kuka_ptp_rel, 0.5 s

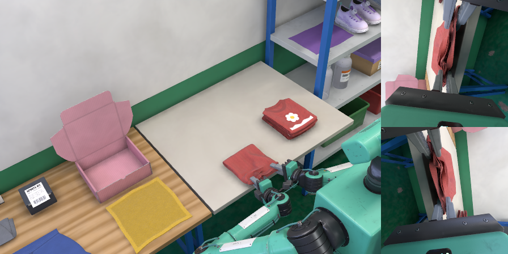R joints 31 31 -71 125 -28 -76 -15, 537 -56 808, 94 14 -30, 30 0 95, 9. L joints 47 34 -88 125 -24 -82 -1, 537 59 803, 94 -13 -30, -31 0 -95, 10. Torso joints 547. Base. Camera -333 837 2243, 63 -36 -69, -57 -82 -9

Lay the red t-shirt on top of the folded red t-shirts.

R: PTP_REL {A1 4.44, A2 -1.46, A3 4.48, A4 3.50, A5 15.62, A6 -7.21, A7 -5.98}
R: GRIP(8.3)
L: PTP_REL {A1 4.87, A2 -0.18, A3 4.74, A4 3.50, A5 17.00, A6 -3.36, A7 -4.29}
L: GRIP(5.0)
